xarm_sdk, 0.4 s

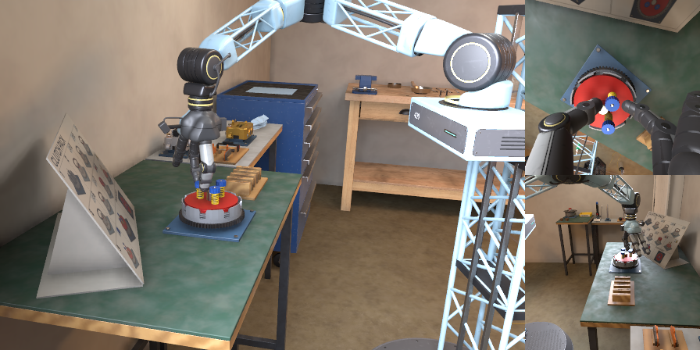R 731 2 966, 1 -1 -100, 35 -94 1, 32, tips 0 -29 176, 30 122 159, 0 26 178, -30 124 157. Base. Camera 664 1191 1353, -7 -95 -30, -100 6 3
arm.set_servo_cartesian([730.8, 1.6, 965.6, 179.6, -0.2, 20.3])
arm.set_gripper_position(179)
arm.move_thumb(0.0, -29.1, 175.8)
arm.move_index(30.3, 122.3, 159.2)
arm.move_middle(0.0, 26.3, 177.8)
arm.move_ring(-30.3, 124.5, 157.0)
base.move(0.0, 0.0, 0.0)

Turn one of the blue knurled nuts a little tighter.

arm.set_servo_cartesian([731.5, 0.6, 965.1, 179.6, -0.2, 20.4])
arm.set_gripper_position(130)
arm.move_thumb(0.0, -24.1, 175.9)
arm.move_index(30.3, 124.3, 157.2)
arm.move_middle(0.0, 22.3, 177.8)
arm.move_ring(-30.3, 124.9, 157.2)
